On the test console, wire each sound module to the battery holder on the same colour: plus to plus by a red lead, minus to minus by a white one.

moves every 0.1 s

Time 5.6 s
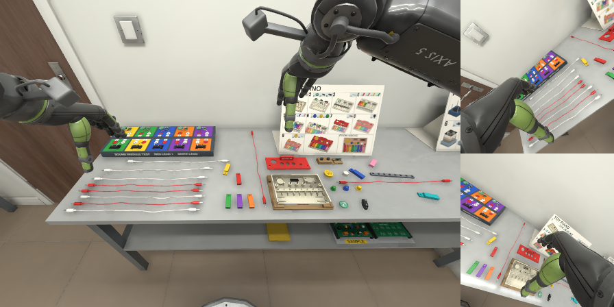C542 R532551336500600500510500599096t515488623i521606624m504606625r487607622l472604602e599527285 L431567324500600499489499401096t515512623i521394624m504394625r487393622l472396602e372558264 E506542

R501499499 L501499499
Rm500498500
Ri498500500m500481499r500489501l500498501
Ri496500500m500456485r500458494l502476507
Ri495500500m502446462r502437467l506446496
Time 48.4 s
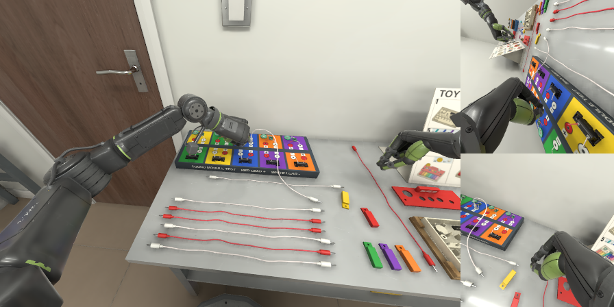C542 R602584329463593505514500599000t515537623i519548625m506544568r490541561l478540555e635558230 L511600365519584551405502531000t515461624i517450625m507457569r490459561l479460555e419575309 E506542

Lt500496499
hold
Li501502499
R498499499 L501498498499499500500
R490502496 L506490490491492497500t501500499i500497500m500500501r499500501
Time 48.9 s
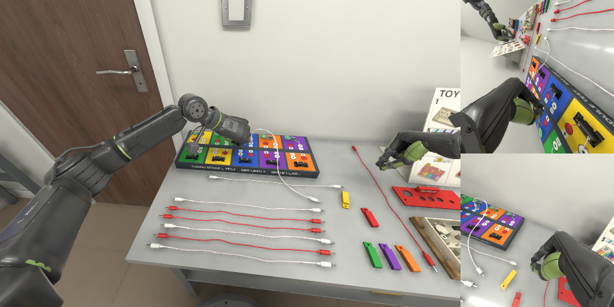C542 R601584328463593505514500599000t515537623i519548625m506544568r490541561l478540555e635558230 L511599365518585550404503529000t514462624i518451625m507457569r490459561l479460555e419574309 E506542

R482506493 L512481482483484494500t500506500i498487502m500500504r500500502l500500502
R478508491500500501500 L514477478479480492500t500510500i498480503m500500505r500499504l500500503
R477508491 L514477478479480491500i498484500l500500502
R477509491 L514478478478480491500i498491499r500500502l500500502
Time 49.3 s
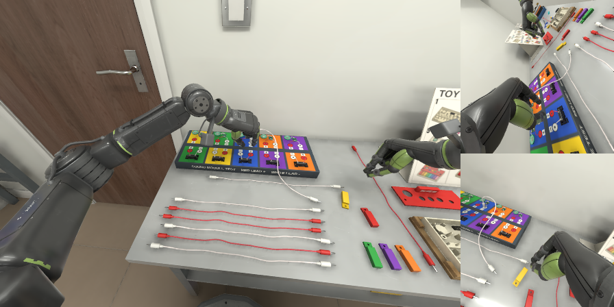C542 R592588325462592505513500599000t515537623i519548625m506544568r490541561l478540555e635558228 L518590355518595528402519497010t514471624i516436627m507457574r490459565l478460558e421572311 E506542

R477509491501499501500 L514479477478480492500l500501501
R477508491 L516482477478480492500t501500500r500501501
R477508491 L519485477479480492500t500499500
R477509491 L523493476479480492500t500499500l501501501
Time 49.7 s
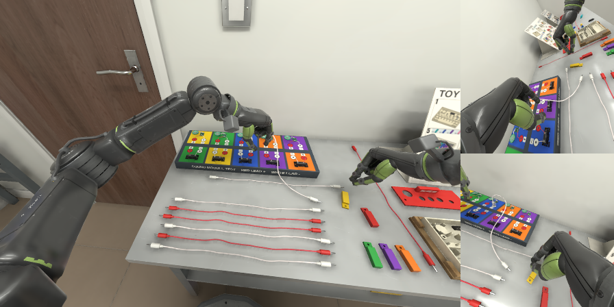C542 R582593321461592505513500599000t515537623i519548625m506544568r490541561l478540555e635558227 L526583345524597503411523462011t515472624i515434626m507457574r490460566l478461559e424569312 E506542

R477509491500500501500 L527500476478480492500
R478509491 L534511475478480491500
R479510492 L540519473478480491500
R481512493 L543525472478479492500
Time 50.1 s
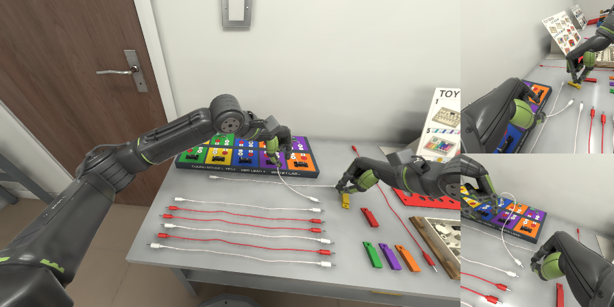C542 R574597318460592505513500599000t515537623i519548625m506544568r490541561l478540555e635559228 L542589333538590481429515431011t515471624i515434626m507457574r490460566l479461560e432575313 E506542

R484514493500499501500 L544527473479479492500
R489516495 L543529473480480492500
R494517497500500500500 L539531475481482493500e532529491
R496517498e500500501 L526536483487488495500e520527489
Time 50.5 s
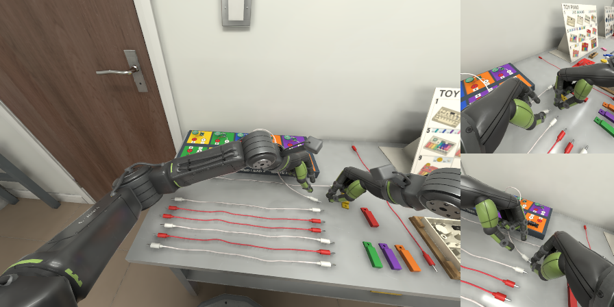C542 R570605316460591505512500599000t515537623i519548625m506544568r490541561l478540555e634561230 L560601321554579469451499413011t515471624i515434626m507457574r490460566l479461560e446586310 E506542

R498516499 L513538491494494497500
R499509500 L503525496498497498500
hold
L499500500500500500500
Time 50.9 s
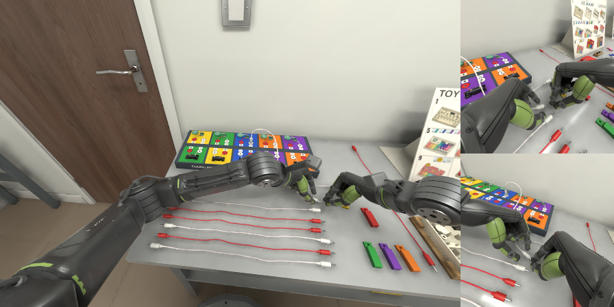C542 R569609317460591505512500599000t515537623i519548625m506544568r490541561l478540555e634561230 L562610320557576468455497411011t515471624i515434626m507457574r490460566l479461560e448594307 E506542

hold
hold
R496503504i500502500 L502503504i500502499
R492508509 L504508507t501496499i501506498m500500499r500500499l500499499
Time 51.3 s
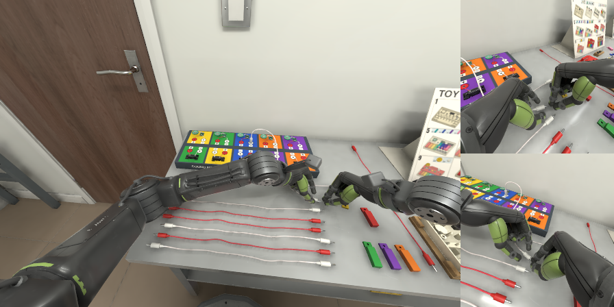C542 R569610318460591505512500599000t515537623i519548625m506544568r490541561l478540555e634561231 L563612321556576468454497411010t515471624i515436625m507457574r490460566l479461560e449594307 E506542

R493510508 L504510506t500498500i500501500m500500501r499500500l500499500
R497508504 L501509503t500497500i500502500m500500499r500500499l500500499
R498507500 L500507500m500500497r500500498l500500498
R499506499 L499506499t500501500i500499500m499500500r500500501l500500501
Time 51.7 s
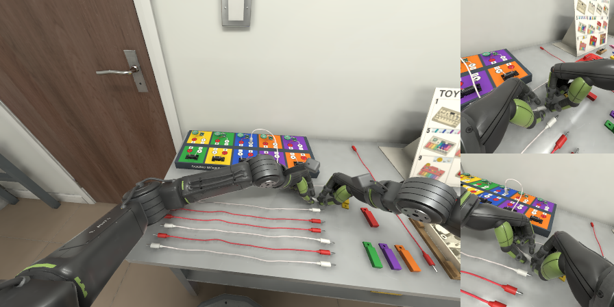C542 R568613320460591505512500599000t515537623i519548625m506544568r490541561l478540555e634564234 L564616322556576468454496411005t515468624i515439625m507457572r490460564l479461558e450596306 E506542

R499506498 Lt500501500l500500501
L499501500m500500502
hold
Lt500497500i500502500m500500499r500500498l500500499
R498505498 Lm500500497r500500497l501500497
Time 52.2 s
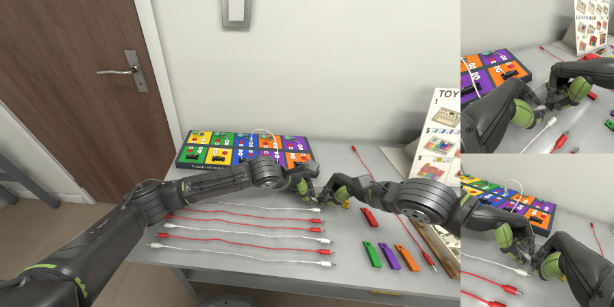C542 R568613320459591506512499599000t515537623i519548625m506544568r490541561l478540555e634564234 L564616322556576468454497411005t515468624i516439625m506457573r490460565l478461559e450596306 E506542

R499502498 Lt500497499r500500497
R499499498 Li500502499m500500497r500500497
R500499498 Li500501500r500499498l500499499
R501501498 Lt500503501i499497501m500500502r500500502l500500502
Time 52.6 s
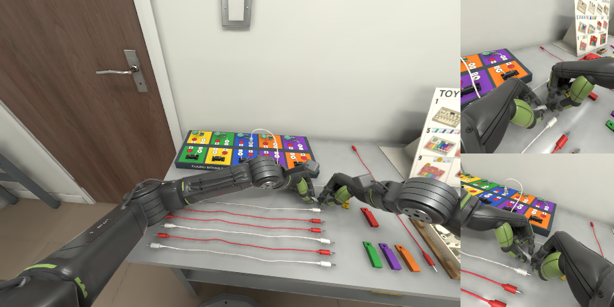C542 R568613319460591505512500599000t515537623i519548625m506544568r490541561l478540555e634564234 L564616322556576468454497411002t516466623i516441625m506457570r490459562l479460556e450596306 E506542

R501503498 Lt499504501i498496501m500501503r500501503l500501502
R500505498 Li498495501m500500503l500501503
Li499495501m500500502r500500502
Lt500500501i499495501
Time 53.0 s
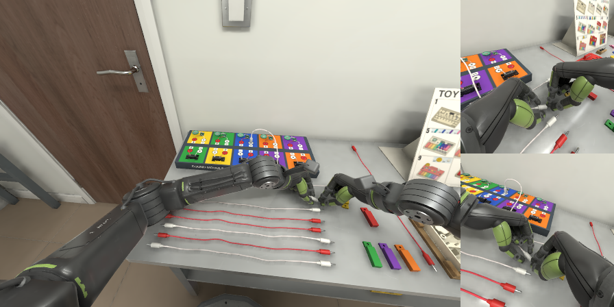C542 R569613320459591506512499599000t515537623i519548625m506544568r490541561l478540555e634564233 L564616322556576468454497411006t515469624i516439625m506457574r490460566l479461559e450596306 E506542

R498505499 Li499495501
Li499495501
Rt500503499 Lt500493500i500502501
R498503499 Li500503500
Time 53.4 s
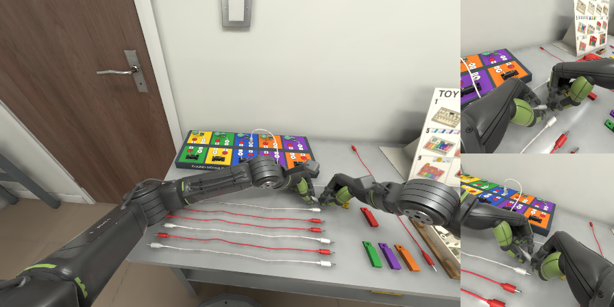C542 R569613320459591506513499599000t515537623i519548625m506544568r490541561l478540555e634564233 L564616322556576468454497411003t515466625i515439626m506457574r490460566l479461560e450596306 E506542

R498501499i500503500 L500500500t500493499i501505500
R498500499 Lt500498499i501506500
Li500504500
Lt500492498i501505498r500500499
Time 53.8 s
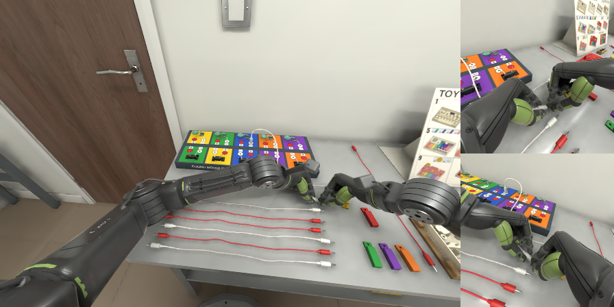C542 R568613319460591505513500599000t515537623i519548625m506544568r490541561l478540555e634563233 L564616322556576468454497411001t515465625i516443626m506457574r490460566l479461560e450596306 E506542

Lt501486496i502510496m500500497r500500497l501499498
Lt501482495i502513495
Lm500500497r500500497l501500497
Lm500500497r500500497l500500497
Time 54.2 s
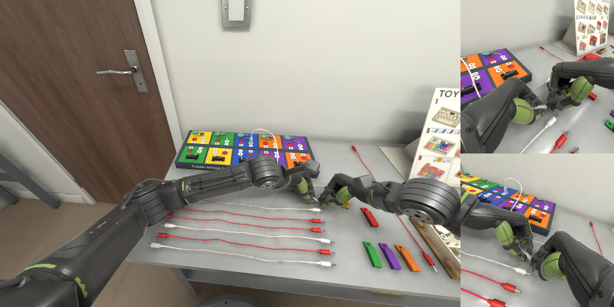C542 R568613319460591505513500599000t515537623i519548625m506544568r490541561l478540555e634564233 L564616322556576468454497411000t515463625i516443626m506457571r490460563l479461557e450596306 E506542

Lm500500497r500500497
Li502514495m500500497r500500497l500500498
R503492497 L500499500t501482493i503516494m500500497r500500497l500499498
R511478494 L500498500t501481493m500500497l501499498
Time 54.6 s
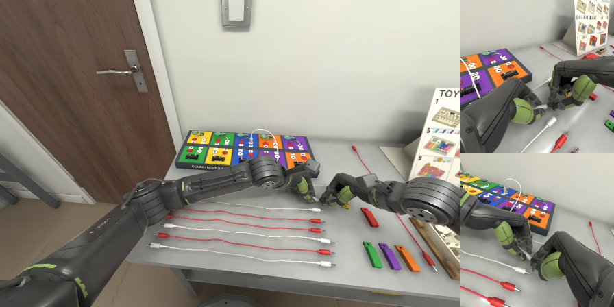C542 R570611319460591505512500599000t514537623i519548625m506544568r490541561l478540555e634563232 L564616322556576468454496411000t515462625i516442626m507457567r490460559l479460554e450596306 E506542

R522467498 L499488500m500500497r500499498l500499498
R532463505500500499500 L499473499t501486496i502512496m500500497l500499498
R539464512 L497462500502502500500t501491497i500508497m500499498
R543465517500501498500t500504499 L493460504505504502500r499498499e499473513
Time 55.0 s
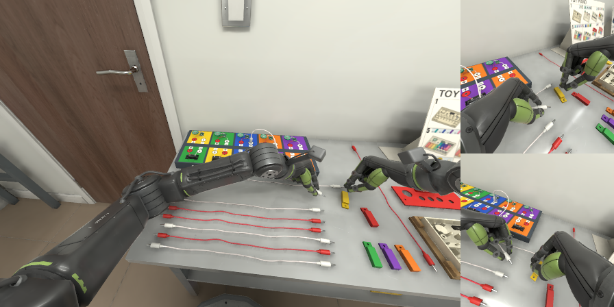C542 R584596322461592505513500599000t514537623i519548625m506544568r490541561l478540555e634558227 L563605323555577469453498412000t514462625i516442626m507456564r490459557l478459552e451592308 E506542

R545465519 L485466511510509504500t502489497i501510497e491470513
R545464520500500498500 L477476518516516506500e482471511
R532473514 L471484523520520507500
R514487506 L469488523522521508500t502490497i502509497m500500501
